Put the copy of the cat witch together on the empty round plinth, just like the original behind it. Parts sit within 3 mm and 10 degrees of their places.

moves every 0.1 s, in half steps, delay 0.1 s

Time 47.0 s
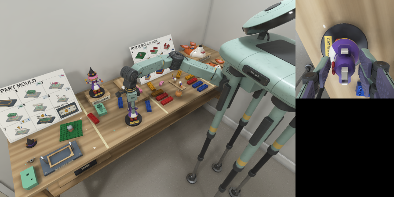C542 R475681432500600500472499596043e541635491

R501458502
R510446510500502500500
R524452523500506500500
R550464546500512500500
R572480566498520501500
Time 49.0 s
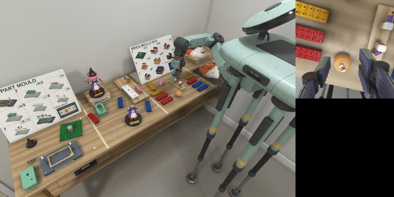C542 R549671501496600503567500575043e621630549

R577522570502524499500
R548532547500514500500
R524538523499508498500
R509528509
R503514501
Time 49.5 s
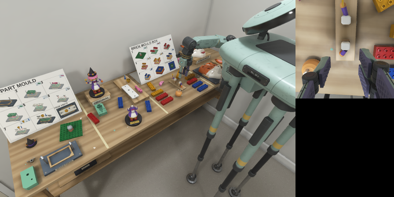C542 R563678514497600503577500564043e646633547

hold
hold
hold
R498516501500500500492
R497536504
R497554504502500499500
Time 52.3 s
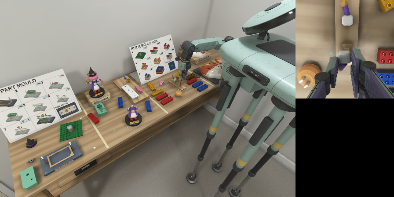C542 R561682513497600505577500564018e644635548

R422466424499472498500
R413478415497466499500
R412486413498464501500e371484488
R414488412498462501500e370488479
R411486412498458501500e372490469
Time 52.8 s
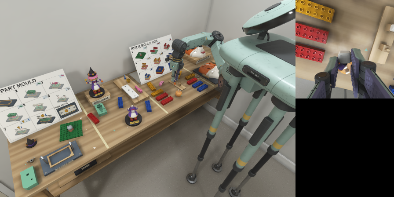C542 R542673494497600503559499581018e615625547

R412486413497458499500e378490459
R412488413497456499500e380496451
R409488413498456501500e383500443
R410488414498456501500
R409488413500456500500
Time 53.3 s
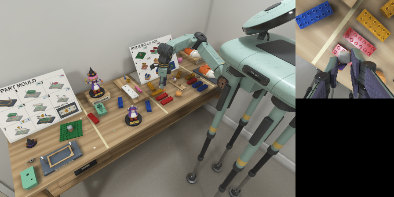C542 R522670474498600501528500596018e583623535

R412488413500460500500
R412488413500462500500
R411488416498464501500
R411490416499466503500
R421500425501472502500
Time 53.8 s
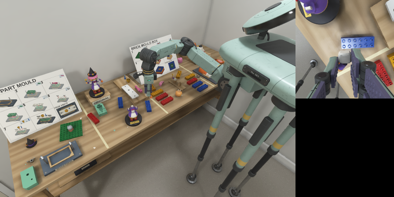C542 R497666448500600500488500599018e557623513

R433514436501478502500
R458528464499488503500
R477534483499494503500
R490526499
hold
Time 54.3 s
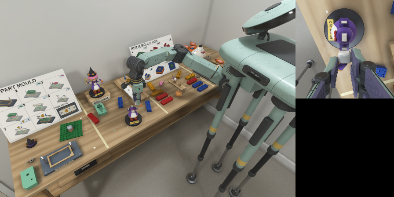C542 R483670434499600500472500596018e546627496

R501504502
R501502502
hold
hold
hold
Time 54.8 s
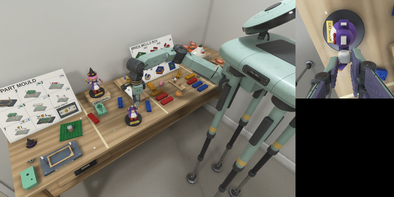C542 R482671434499600500472500596018e546627497

R502502499
R504506498499500498500
R504510498
R502512499
R500512500
R500512500
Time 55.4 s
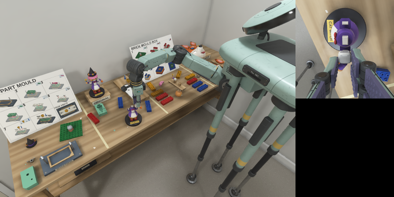C542 R483673434500600500472500596018e546628497

R500512500
R500512500
R500512500
R500512500
R500510500
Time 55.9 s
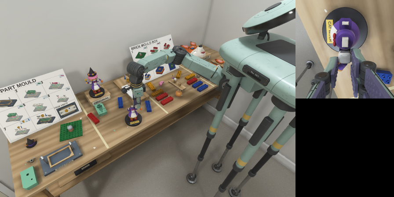C542 R483676434500600500472500596018e546630498

hold
hold
R498502501500500500517
hold
R500500500
hold
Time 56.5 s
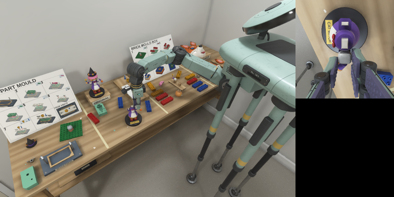C542 R483678434500600500472500596022e546630498

hold
hold
hold
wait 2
R501486502
R502468504
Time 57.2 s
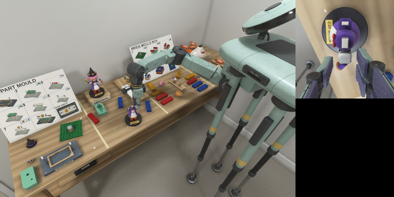C542 R483677434500600500472500596035e546630498

R515464519500504500500
R532472542500510500500e525490541
R551484573501520497500
R566492592501526497500
R574498603501532497500
